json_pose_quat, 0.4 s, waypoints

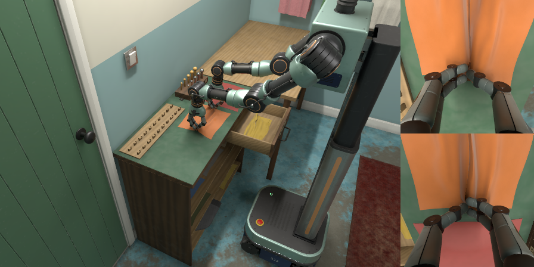R 575 -103 828, 4 7 -100, 100 0 4, 0, tips 0 -7 143, 12 6 145, -12 6 145. L 580 103 829, 5 -6 -100, -100 -1 -5, 0, tips 0 7 143, 12 -7 145, -12 -7 145. Base. Camera 26 1177 1828, 34 -68 -66, -89 -45 1
{"right": {"position": [0.575, -0.103, 0.828], "rotation": [0.011, -0.705, -0.708, -0.041], "gripper": 0.000, "thumb": [0.000, -0.007, 0.143], "index": [0.012, 0.006, 0.145], "middle": [-0.012, 0.006, 0.145]}, "left": {"position": [0.580, 0.103, 0.829], "rotation": [0.005, 0.708, -0.705, 0.040], "gripper": 0.000, "thumb": [0.000, 0.007, 0.143], "index": [0.012, -0.007, 0.145], "middle": [-0.012, -0.007, 0.145]}, "base": [0.000, 0.000, 0.000]}

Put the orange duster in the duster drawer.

{"right": {"position": [0.574, -0.103, 0.849], "rotation": [0.027, -0.705, -0.706, -0.064], "thumb": [0.000, -0.001, 0.140], "index": [0.012, 0.001, 0.143], "middle": [-0.012, 0.001, 0.143]}, "left": {"position": [0.579, 0.102, 0.851], "rotation": [0.024, 0.707, -0.704, 0.061], "thumb": [0.000, 0.001, 0.140], "index": [0.012, -0.002, 0.142], "middle": [-0.012, -0.002, 0.143]}}
